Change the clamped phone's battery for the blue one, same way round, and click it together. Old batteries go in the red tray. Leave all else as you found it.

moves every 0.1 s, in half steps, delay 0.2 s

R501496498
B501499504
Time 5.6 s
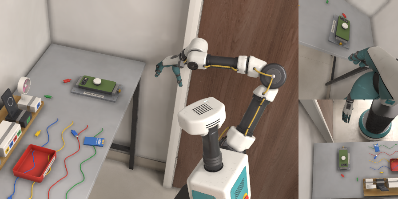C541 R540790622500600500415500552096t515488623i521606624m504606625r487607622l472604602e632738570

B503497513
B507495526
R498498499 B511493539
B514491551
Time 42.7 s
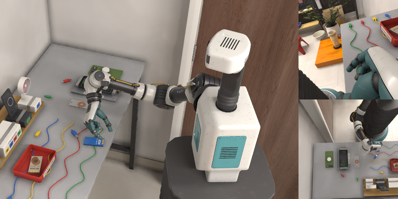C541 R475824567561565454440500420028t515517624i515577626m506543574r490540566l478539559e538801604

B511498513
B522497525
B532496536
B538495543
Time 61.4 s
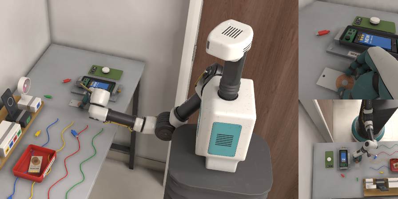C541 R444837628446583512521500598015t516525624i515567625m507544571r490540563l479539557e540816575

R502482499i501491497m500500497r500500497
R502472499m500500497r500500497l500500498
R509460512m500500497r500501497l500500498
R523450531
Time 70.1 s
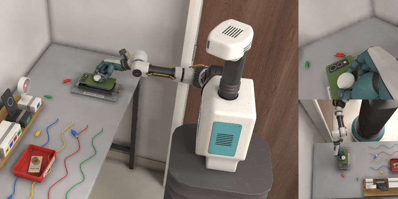C541 R459822658437562453440500580019t515523624i515570625m506545563r490543556l478542551e581795634

R501496498
Ri501491498
hold
R501498496
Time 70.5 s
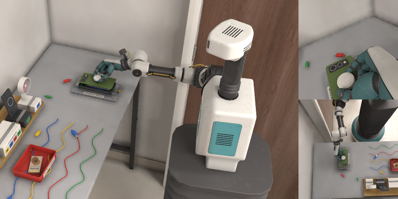C541 R459822658437562453440500580020t515523624i515571626m506545563r490543556l478542551e581795634

hold
hold
hold
R499506498499498502500
R498514501
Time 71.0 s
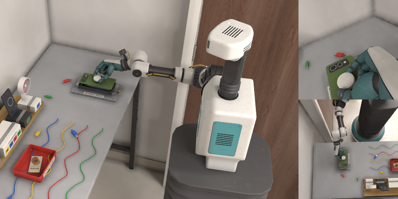C541 R459822658437562453440500580020t515523625i515570625m506545563r490543556l478542551e581795634

R500518500499498502500
R501516498
R501518498
R501518498
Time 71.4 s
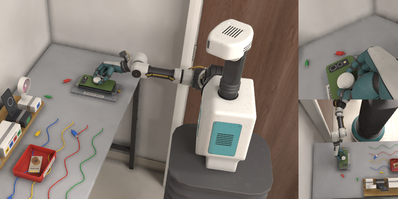C541 R459826658437560451439500579020t515523625i515570625m506545563r490543556l478542551e580797633

R501524498t499511498i501491498
R501532496t498512497i501488497
R501534498t497514497i501486497
R501540498t498516496i501485496
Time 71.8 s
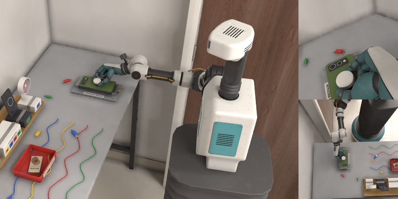C541 R459829658436559451438498579020t518523624i516570625m506545563r490543556l478542551e579799631

Rt498518496i501483496
R499538496t498520495i501481495
hold
hold
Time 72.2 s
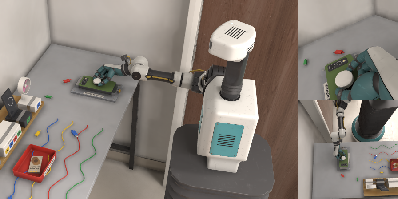C541 R459829659435559452438497579019t520522624i517569625m506545563r490543556l478542551e579799631

R500518494t497516497i500486497
R500502494t499505499i500495499
R498492494t500498500i500501500
R498478494t501499500
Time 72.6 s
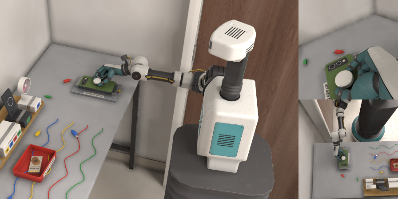C541 R459829659436560451439499579020t519522625i517569625m506545563r490543556l478542551e579799631

R500452494t501498500i500502500
R503426495t501496500i500504500
R503406497t498486500i499515501m500499505r500498503l500499501
R501396498t497475500i499526501m500500506r500498507l501498505
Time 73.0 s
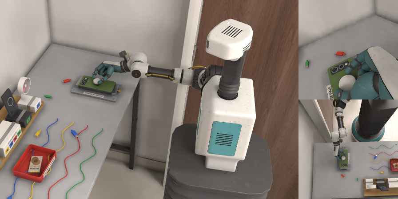C541 R458821658437560451439500579024t520519625i517572625m506545563r490543556l478542551e581794635

R501406498t496477500i498524500m500500506r500500505l500498504
R501426496m500500506r500500502l501498504
R501456496t498496499m500499505r500500502l500499504
R499482498
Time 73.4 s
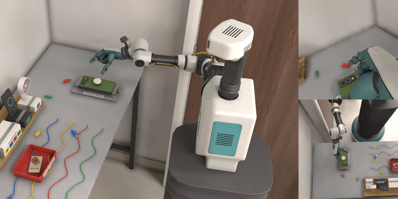C541 R459802658437560451439500579064t516493625i515600626m506544571r490542562l478539555e584780643

Rr500500502l500500503
Rm500500501r500500502
hold
hold
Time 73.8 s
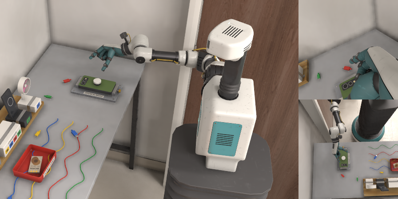C541 R459800658437560451439500579064t515493624i515601625m506543574r490541564l478539559e584779644

Rr500499501
hold
hold
hold
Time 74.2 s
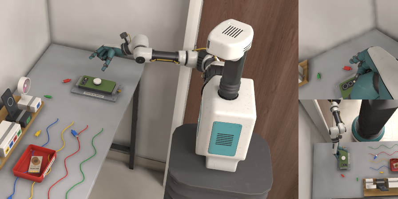C541 R459800658437560451439500579064t515493624i515601625m506543574r490540566l478539560e584779644

hold
hold
hold
hold
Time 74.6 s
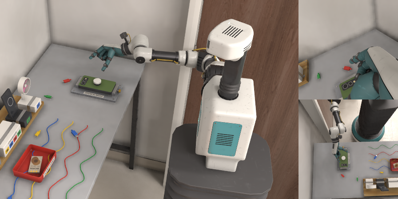C541 R459800658437560451439500579064t515493624i515601625m506543574r490540566l478539560e584779644

done
